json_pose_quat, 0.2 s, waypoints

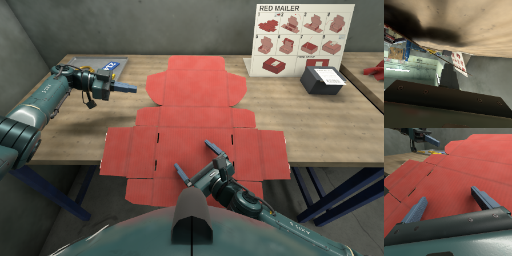R 413 -5 802, 82 52 -23, 57 -79 24, 106. L 637 207 883, 16 -93 -32, 99 16 2, 0. Base. Head 0 48. Camera 107 0 1265, 67 0 -74, 0 -100 0
{"right": {"position": [0.413, -0.005, 0.802], "rotation": [0.098, -0.720, -0.312, -0.612], "gripper": 0.106}, "left": {"position": [0.637, 0.207, 0.883], "rotation": [0.448, 0.530, 0.617, -0.372], "gripper": 0.000}, "base": [0.000, 0.000, 0.000], "head": [-0.001, 0.837]}

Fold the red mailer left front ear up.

{"right": {"position": [0.413, -0.007, 0.795], "rotation": [0.073, -0.693, -0.320, -0.642]}, "left": {"position": [0.638, 0.207, 0.883]}, "head": [0.000, 0.836]}
